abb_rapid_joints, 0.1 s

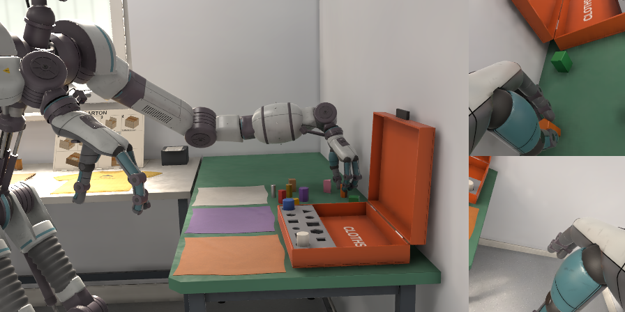R joints 86 81 -68 141 50 -71 64, 538 -297 223, 0 0 -100, 100 1 0, 119, tips 21 -14 152, 30 130 154, 6 130 155. L joints 57 48 -8 60 74 -74 -55, 766 632 43, 0 -1 -100, -81 58 -1, 13, tips 22 -39 153, 30 -72 154, 6 -73 154. Torso joints 468. Camera 1138 -1027 461, -41 89 -18, 91 42 -4
T_ROB_R: MoveAbsJ [86.4,81.1,-68.3,140.8,50.2,-71.3,64.1], vmax, fine, tool0;
T_ROB_R: g_MoveTo 119.0;
T_ROB_R: Set_thumb [21.3,-13.6,151.9];
T_ROB_R: Set_index [29.9,129.6,153.6];
T_ROB_R: Set_middle [5.8,130.3,154.5];
T_ROB_L: MoveAbsJ [57.3,48.0,-7.7,60.0,74.4,-74.3,-55.4], vmax, fine, tool0;
T_ROB_L: g_MoveTo 13.1;
T_ROB_L: Set_thumb [21.8,-39.0,152.9];
T_ROB_L: Set_index [30.0,-72.2,154.2];
T_ROB_L: Set_middle [6.0,-72.8,154.3];
Set_torso [468.2];

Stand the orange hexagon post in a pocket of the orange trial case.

T_ROB_R: Set_thumb [21.2,-13.5,151.9];
T_ROB_L: g_MoveTo 0.0;
T_ROB_L: Set_thumb [21.8,-45.0,151.9];
T_ROB_L: Set_index [30.0,-68.2,153.2];
T_ROB_L: Set_middle [6.0,-68.8,153.3];
